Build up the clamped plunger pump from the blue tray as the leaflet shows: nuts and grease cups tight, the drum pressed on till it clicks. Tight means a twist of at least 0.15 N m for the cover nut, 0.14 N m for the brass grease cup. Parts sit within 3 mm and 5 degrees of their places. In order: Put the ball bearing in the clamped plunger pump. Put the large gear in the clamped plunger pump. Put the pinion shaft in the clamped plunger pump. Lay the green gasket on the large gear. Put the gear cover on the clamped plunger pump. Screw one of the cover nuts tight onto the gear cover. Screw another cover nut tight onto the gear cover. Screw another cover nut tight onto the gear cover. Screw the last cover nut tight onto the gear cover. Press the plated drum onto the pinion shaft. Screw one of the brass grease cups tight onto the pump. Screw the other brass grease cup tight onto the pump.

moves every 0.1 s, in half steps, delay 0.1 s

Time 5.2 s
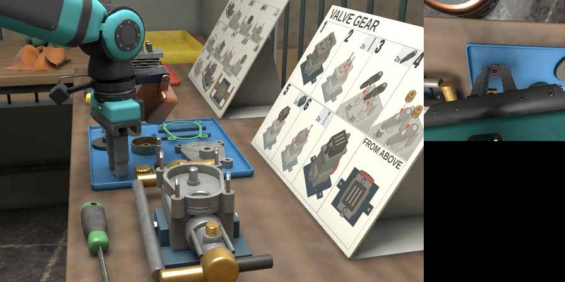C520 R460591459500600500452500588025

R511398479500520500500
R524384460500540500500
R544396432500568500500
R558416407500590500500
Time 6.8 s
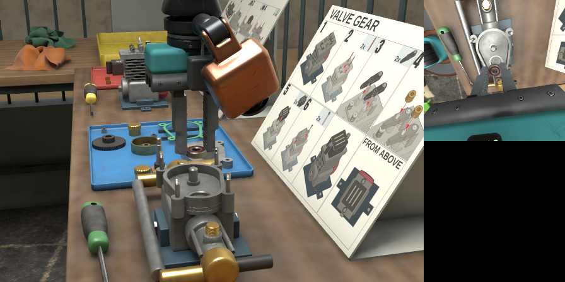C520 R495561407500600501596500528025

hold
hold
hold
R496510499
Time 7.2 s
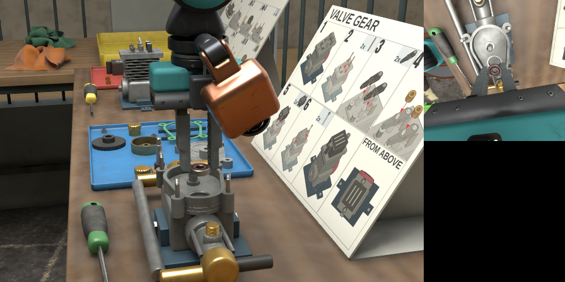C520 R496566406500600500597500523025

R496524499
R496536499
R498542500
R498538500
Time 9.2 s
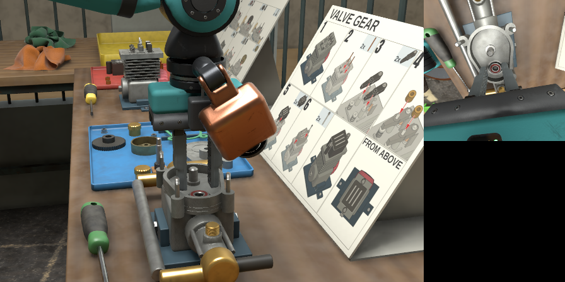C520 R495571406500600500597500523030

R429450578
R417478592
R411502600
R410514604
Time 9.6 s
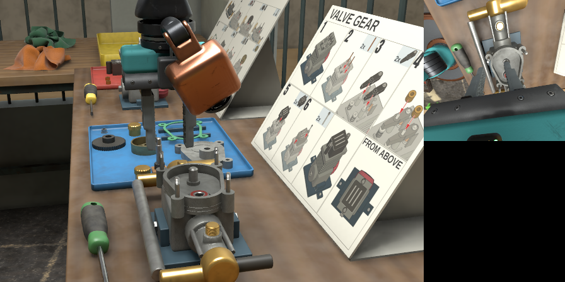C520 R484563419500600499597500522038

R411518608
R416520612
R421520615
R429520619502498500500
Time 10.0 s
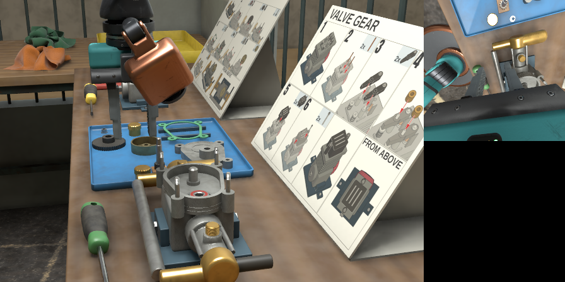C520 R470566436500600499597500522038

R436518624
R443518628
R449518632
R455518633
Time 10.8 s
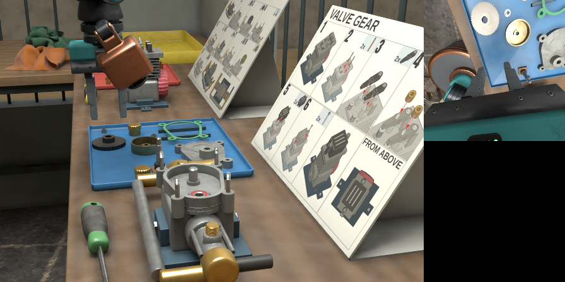C520 R454572478501600499597500523038

R472528606
R480536575
R488530540
R494518517
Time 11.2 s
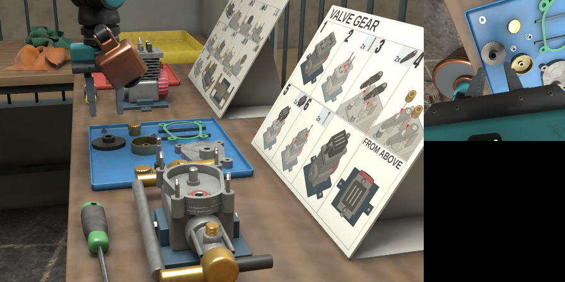C520 R450577494501600499597500523038

hold
hold
hold
hold
R500516498
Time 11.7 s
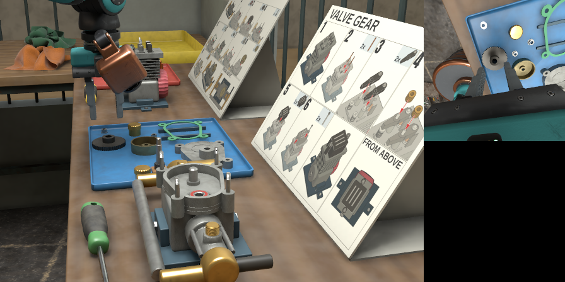C520 R449579496500600500597500523038

R500534498
R500548498
R499550498
R499542498
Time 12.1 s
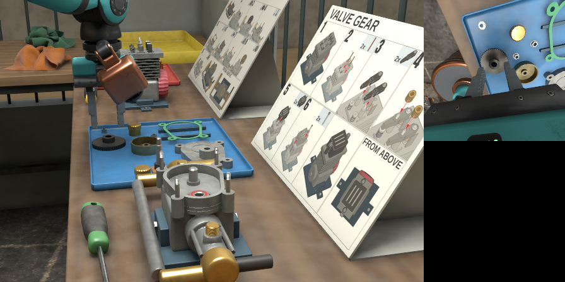C520 R450584496500600500597500523038

R499532498
R498518500
hold
hold
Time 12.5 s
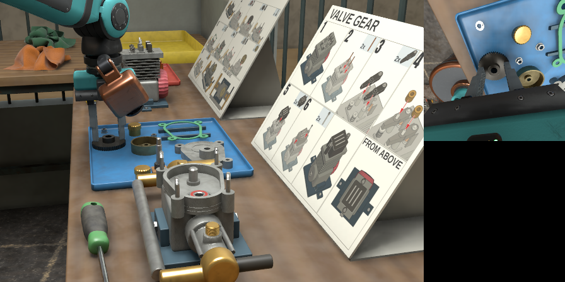C520 R450590496500600500597500523038

R499498498
hold
hold
R499498498500500500462
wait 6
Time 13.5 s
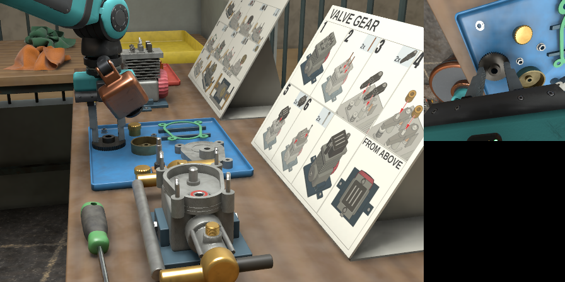C520 R450590496500600500597500523028

hold
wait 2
R502466492
R506438483
R521414456
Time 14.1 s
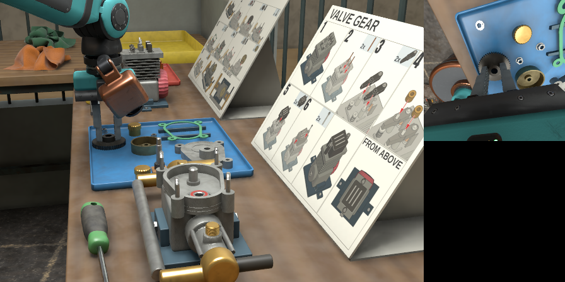C520 R450590496500600500597500523024

R538412429
R553428400500502500500
R561442385
R564454376
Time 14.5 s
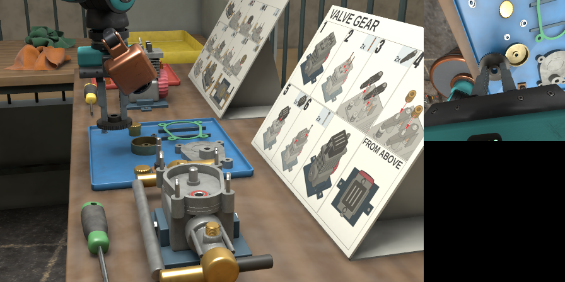C520 R456575484500600500597500523024

R566458374
R566460374
R566460374498502500500
R566460372
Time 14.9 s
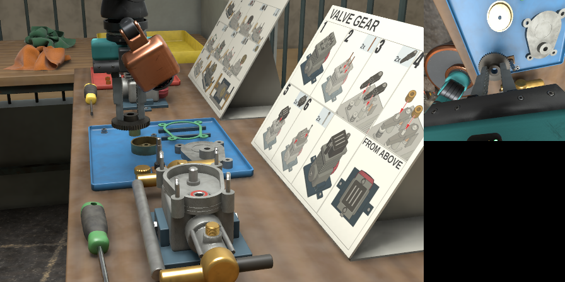C520 R467569464499600500597500523024

R566460371
R567460372498502498500
R567460373
R567460373498502498500
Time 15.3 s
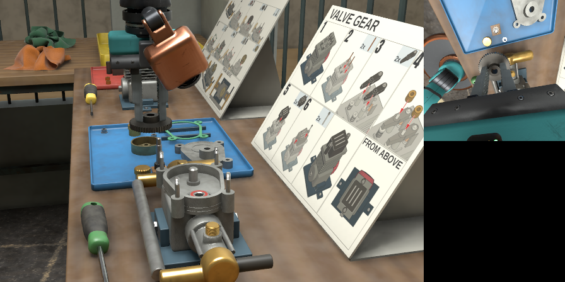C520 R478563444499600500598501521024

R566464373
R565478377498502500500
R561500384
R547528414498502500500
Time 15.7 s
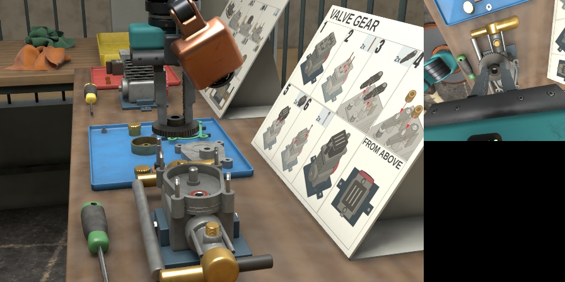C520 R487558426500600501598500521024

R527550446
R511544476
R502528492
hold
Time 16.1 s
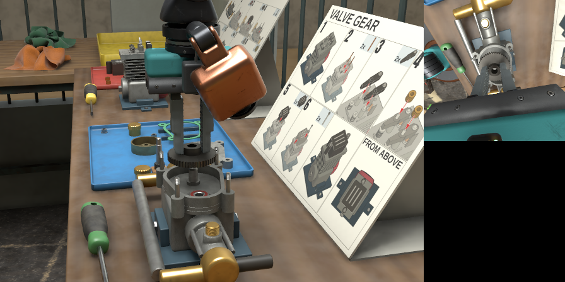C520 R493565415499600500598501520024

hold
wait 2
R500506500
R500514500
R500520500
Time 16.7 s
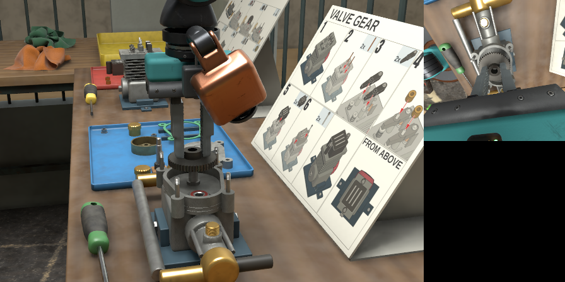C520 R493566415500600500598500520024

R498522500
R498524500
R498524500
R498518500
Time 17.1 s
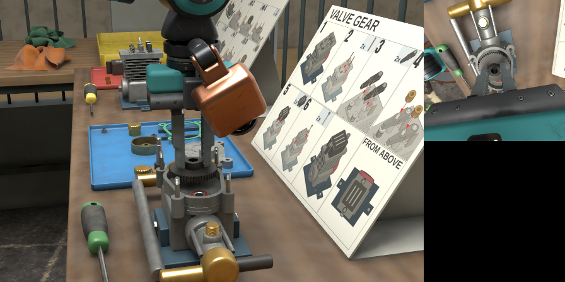C520 R493570415500600500598500520024

hold
hold
hold
R498500500500500500511
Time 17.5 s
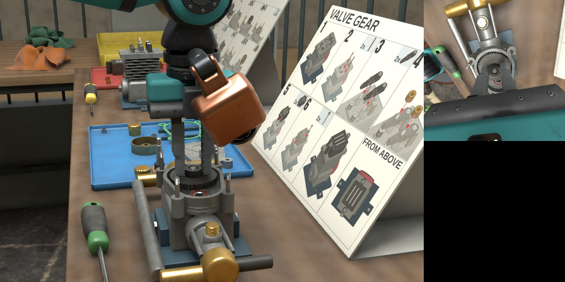C520 R493572415500600500598500520024

hold
hold
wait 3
R497470504
R493446515
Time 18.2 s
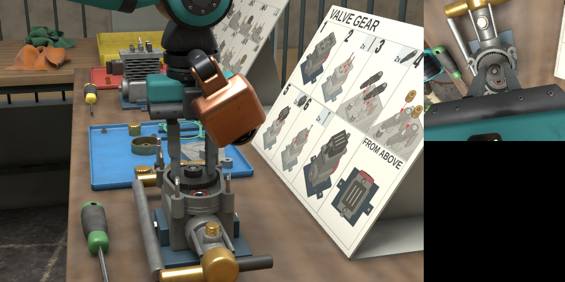C520 R493572415500600500598500520035

R482436547
R469452583
R459478612
R456498626502500500490
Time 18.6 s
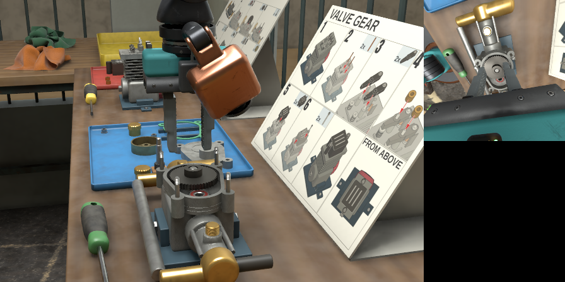C520 R491564421500600500598500520035

R454512632
R452516633502498500500
R452518633
R453520627
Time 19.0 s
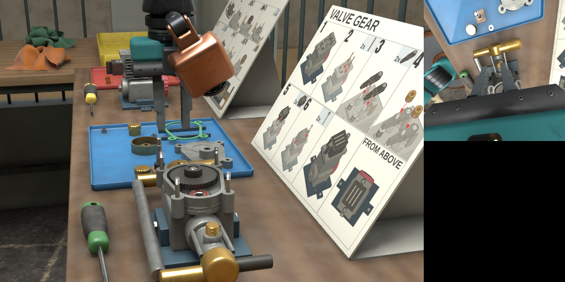C520 R485565441500600499598500520025

R461530604
R471538576
R483532541
R492518519
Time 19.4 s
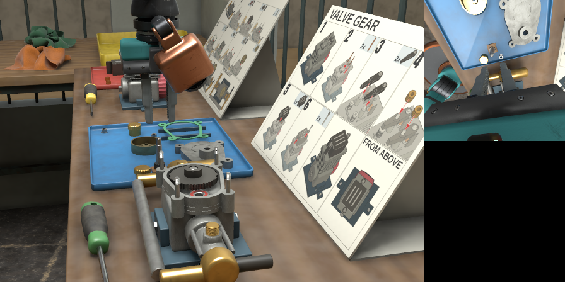C520 R479568458500600499598500521025

hold
hold
hold
R498516498
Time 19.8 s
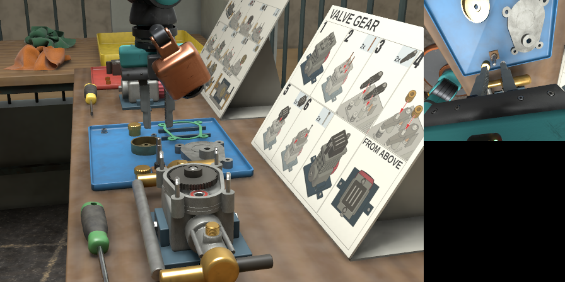C520 R477572462500600500598500521025

R498534498
R498548498
R498550498
R498544500
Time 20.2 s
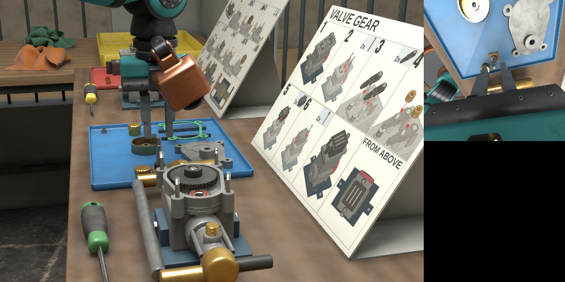C520 R477577462500600500598500521025

R498534500
R498522500
hold
hold
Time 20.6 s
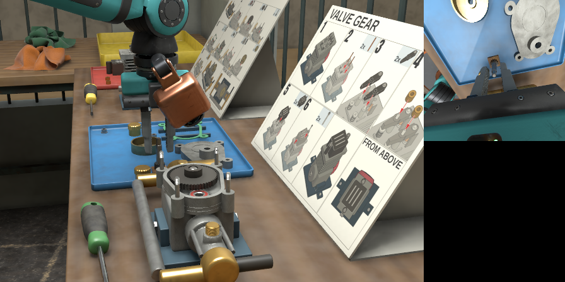C520 R477583462500600500598500521025

hold
hold
R498498498500500500476
hold
hold
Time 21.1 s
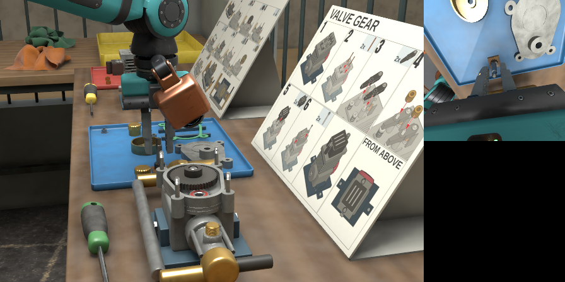C520 R477583462500600500598500521012

hold
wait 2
R498470498
R501442496
R504408480
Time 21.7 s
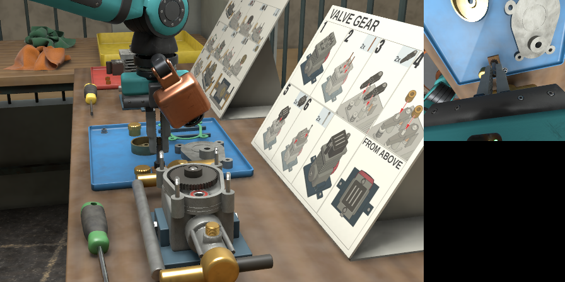C520 R477581462500600500598500521009

R510394461500502500500
R521402431
R528422406500504500500
R535446387
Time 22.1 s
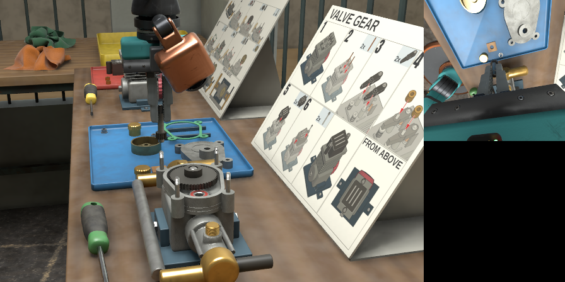C520 R480566455500600500598500520009

R537462377498504500500
R539472371
R540476369498504500500
R540478369
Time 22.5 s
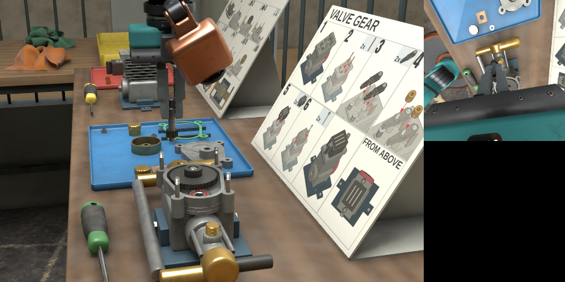C520 R486560436499600501598500518009

R540478369498504498500
R538484371498504498500
R536494378
R529518405
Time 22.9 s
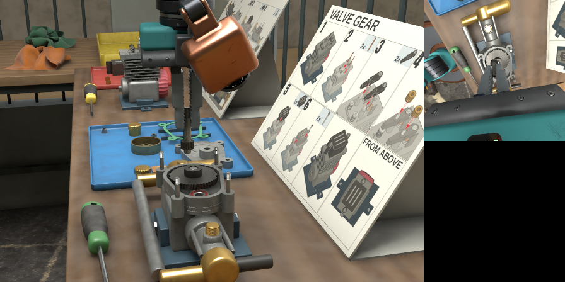C520 R492557418500600501599500516009

R517538440
R508538471
hold
hold
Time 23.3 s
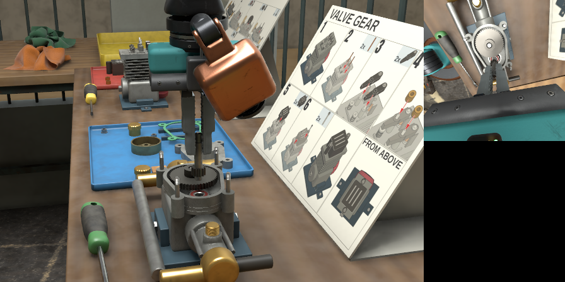C520 R496561405500600500599500516009

hold
hold
R498512500
R498524500
R498532500
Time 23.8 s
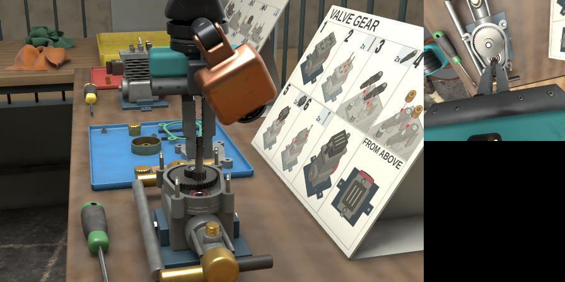C520 R496562405500600500599500516009

R498530500
R498520500
hold
hold
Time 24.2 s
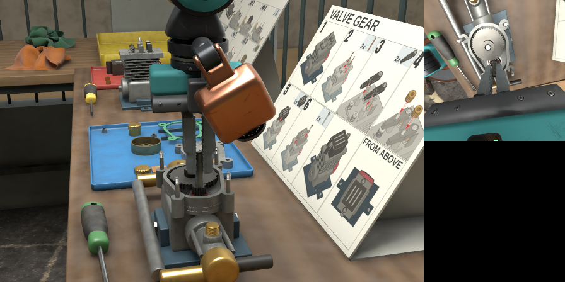C520 R496567405500600500599500516009

hold
R498502500500500500513
hold
hold
hold
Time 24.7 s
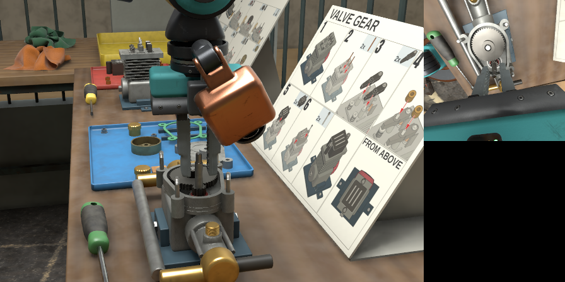C520 R496568405500600500599500516022

hold
hold
R499468506
R497444518500500500540
R494438554500498500540
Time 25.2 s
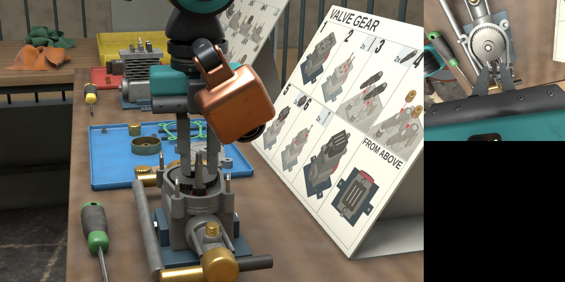C520 R496566405500600500599500515022

R488456589500498500540
R485484621500496500540
R484504635500498500526
R485516639
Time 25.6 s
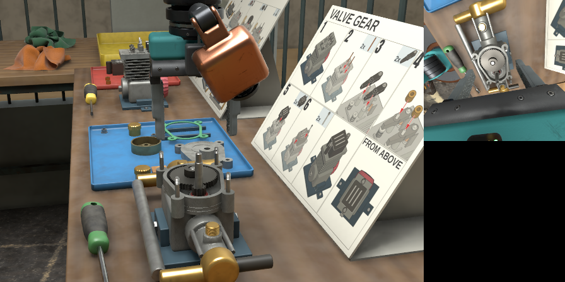C520 R494559419500600499599500517088

R483522641502498500500
R483526641502496500500
R483526641
R484526641502496500500
